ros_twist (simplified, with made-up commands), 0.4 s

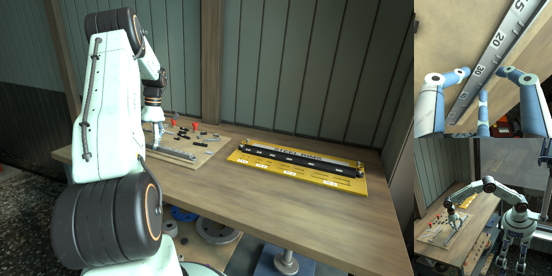R 298 -454 30, 0 20 -98, 2 98 20, 53, tips 0 -35 146, 30 17 147, -29 17 147. Base. Camera -281 171 414, 43 -81 -40, -88 -47 0

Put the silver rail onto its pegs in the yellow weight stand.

twist: {linear: {x: 0.000, y: 0.000, z: 0.000}, angular: {x: 0.00, y: 0.00, z: 0.00}}
gripper: {position: 0.030}
thumb: {thumb_x: 0.000, thumb_y: -0.001, thumb_z: 0.000}
index: {index_x: -0.008, index_y: -0.006, index_z: 0.000}
middle: {middle_x: 0.013, middle_y: -0.008, middle_z: 0.000}
cmd_vel: {linear: {x: 0.000, y: 0.000}, angular: {z: 0.000}}
